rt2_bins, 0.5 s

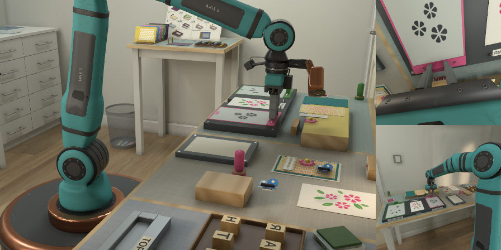R 369 528 45, 0 0 -100, -79 62 0, 27. Base. Camera 1437 -98 422, -90 30 -32, 32 95 0

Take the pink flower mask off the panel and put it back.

0 128 128 126 128 128 128 149 128 128 128
